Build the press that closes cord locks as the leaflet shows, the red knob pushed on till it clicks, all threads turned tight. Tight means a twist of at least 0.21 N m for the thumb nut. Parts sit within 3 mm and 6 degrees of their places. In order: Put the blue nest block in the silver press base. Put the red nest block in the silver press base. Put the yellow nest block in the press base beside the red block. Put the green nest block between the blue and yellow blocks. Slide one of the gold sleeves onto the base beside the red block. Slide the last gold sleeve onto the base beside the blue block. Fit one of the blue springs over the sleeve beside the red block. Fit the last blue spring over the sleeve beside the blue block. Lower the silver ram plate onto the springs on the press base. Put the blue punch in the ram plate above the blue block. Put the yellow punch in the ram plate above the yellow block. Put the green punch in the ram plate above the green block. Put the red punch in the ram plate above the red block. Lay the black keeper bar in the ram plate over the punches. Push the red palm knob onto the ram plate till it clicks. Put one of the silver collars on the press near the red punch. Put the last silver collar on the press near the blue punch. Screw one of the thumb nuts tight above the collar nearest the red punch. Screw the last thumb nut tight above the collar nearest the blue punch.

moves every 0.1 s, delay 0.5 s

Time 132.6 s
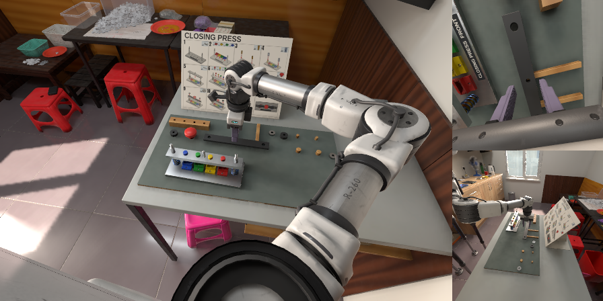C551 R507639377499600500519500598042e567567311

R501518500
R501522500
R501520500
R500512500
R500505500
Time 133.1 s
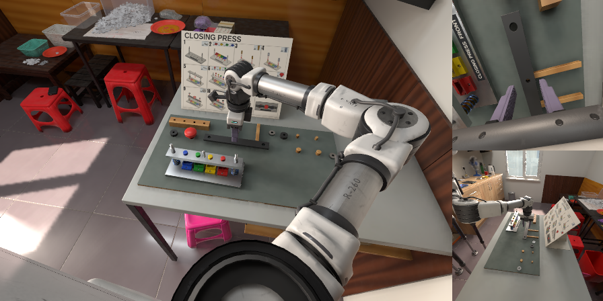C551 R507639377499600500519500598042e567567311

hold
R500500500500499500476
hold
hold
hold
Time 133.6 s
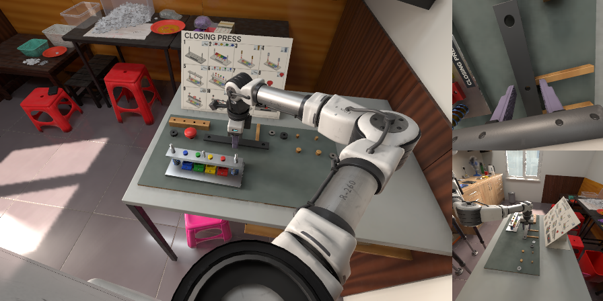C551 R508648377499600500519501598042e567571311

hold
hold
R500498500
R500488500
R498477497
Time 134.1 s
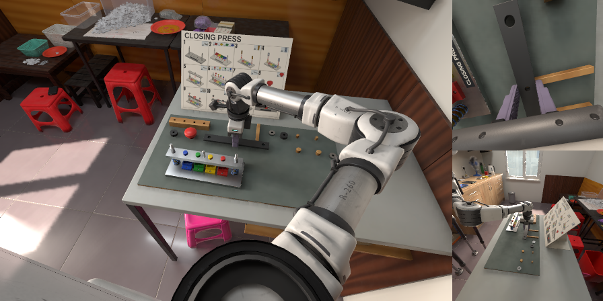C551 R508648377499600500518500598029e567571311

R489468487
R478465477500501500500
R471465469
R469467465
R468469464
R468469465
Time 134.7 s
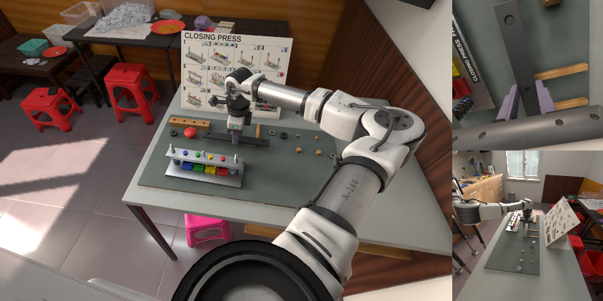C551 R507642377499600500518500598029e568569311

R468470465
R470473468
R479488476
R488503486
R495509495
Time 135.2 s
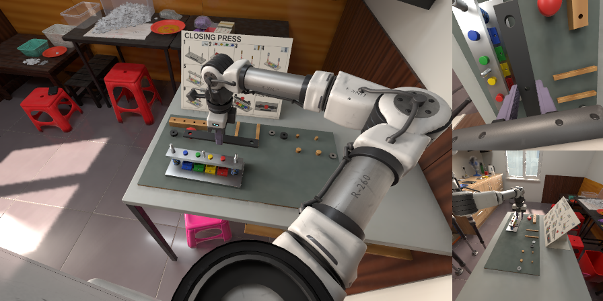C551 R493625360500600500519500598029e567558309

hold
hold
hold
R500506500
R500512500
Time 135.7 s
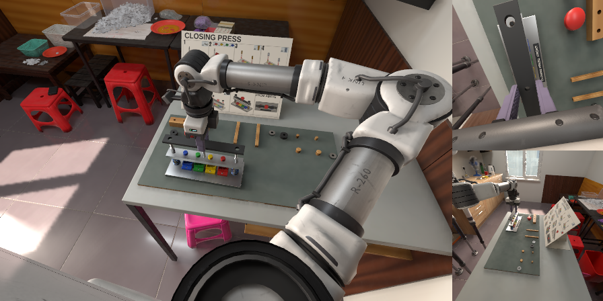C551 R482619348500600500518500598029e564552310

R500514500
R500512500
R500512500
R500512500
R500511500
R500510500
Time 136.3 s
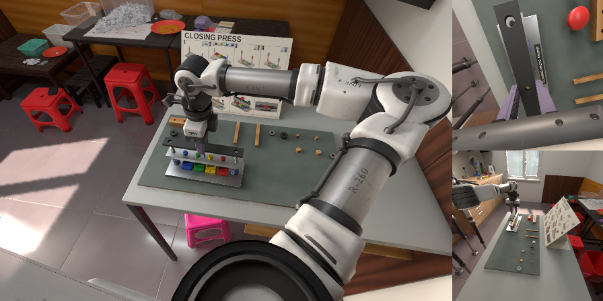C551 R482621348500600500519500598029e564553311

R500506500
hold
hold
R500500500500500500510
hold
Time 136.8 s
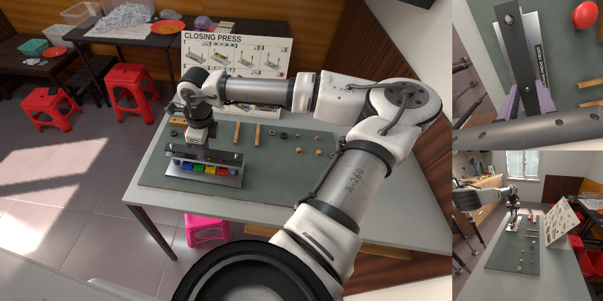C551 R482628348500600499519501598029e564556312

hold
hold
R500498500
R500489500
R500478501500501500520
R498470504501503500500
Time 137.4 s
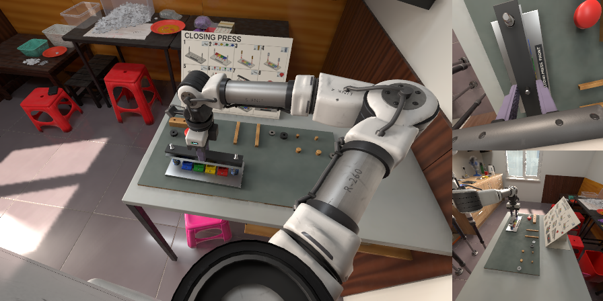C551 R482629348500600500518500598038e564557312

R496470509500506500500
R493483517500511500500
R490498525500516500500
R488508528500519500500
R487509529500519500500
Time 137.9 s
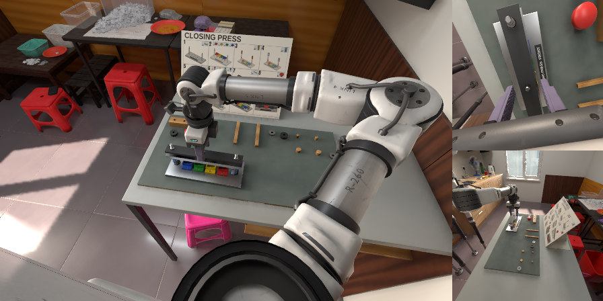C551 R482625349500600500519500598053e564555312

R487510529500519500500
R488510529500519500500
R488510529501519500500
R488509529501519500500
R488509528501519500500
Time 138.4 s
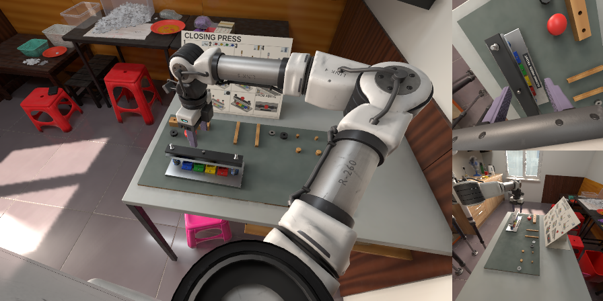C551 R478619358500600500539500592059e558552316

R488510528500519500500
R488513528500519500500
R489516527501517500500
R492520520501513500500
R495522511501507500500
